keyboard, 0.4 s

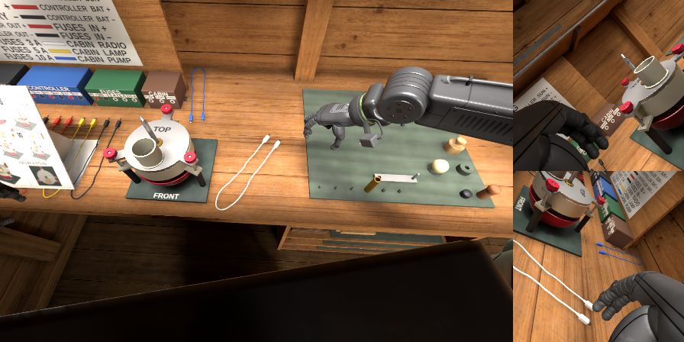R 157 432 338, -1 100 0, -81 -1 59, 56, tips 13 5 104, 20 74 105, 5 74 105, -8 34 56, -17 33 50. L -478 414 154, 16 91 39, -33 42 -84, 32, tips 13 -17 105, 20 -62 105, 5 -61 105, -8 -34 56, -18 -33 50. Base. Camera 1446, 0 87 50, 100 0 0

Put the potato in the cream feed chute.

R> d92 f18 w5 e16 L> x1
